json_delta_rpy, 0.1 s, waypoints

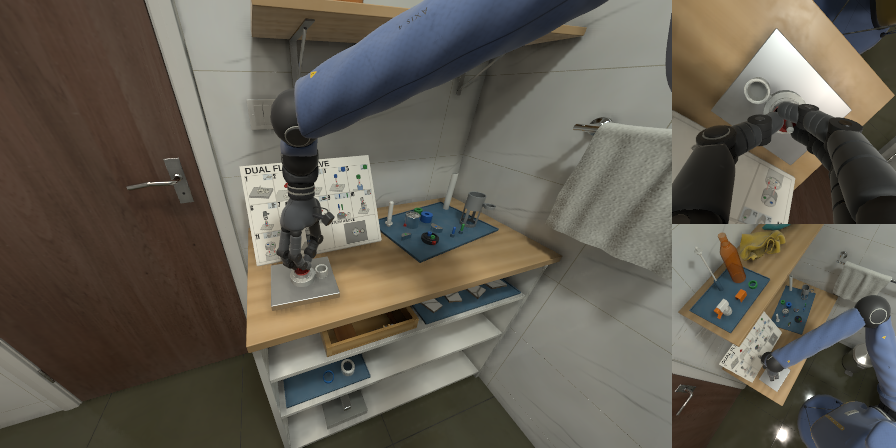R 556 228 78, -8 1 -100, -93 35 8, 0, tips 0 -12 176, 15 2 175, -15 20 179. Base. Head 16 31. Camera 142 23 460, 83 23 -51, 27 -96 0

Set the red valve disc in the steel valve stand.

{"arm": {"position": {"x": -0.3, "y": -0.1, "z": -5.3}, "thumb": {"thumb_x": 0.0, "thumb_y": 8.1, "thumb_z": -3.3}, "index": {"index_x": 0.0, "index_y": -1.0, "index_z": -0.8}, "middle": {"middle_x": 0.0, "middle_y": -10.5, "middle_z": -3.8}}, "base": {"forward": -0.1, "left": 0.0, "turn_left": 0.0}}
